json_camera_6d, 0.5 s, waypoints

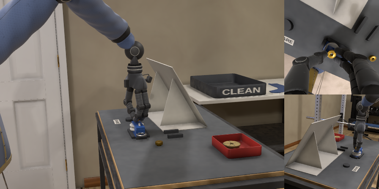R -24 86 1494, 2 98 19, 59 14 -79, 17, tips 0 -23 176, 15 17 178, -15 16 178. Camera 464, -3 -98 -20
{"arm": {"position": [-0.024, 0.086, 1.494], "rotation": [0.804, -0.132, 0.579, 0.594, 0.138, -0.793], "gripper": 0.017, "thumb": [0.000, -0.023, 0.176], "index": [0.015, 0.017, 0.178], "middle": [-0.015, 0.016, 0.178]}}

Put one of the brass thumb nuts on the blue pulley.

{"arm": {"position": [-0.024, 0.086, 1.495], "rotation": [0.931, 0.040, -0.363, -0.364, 0.189, -0.912], "gripper": 0.002, "thumb": [0.000, -0.016, 0.174], "index": [0.015, 0.010, 0.176], "middle": [-0.015, 0.012, 0.176]}}
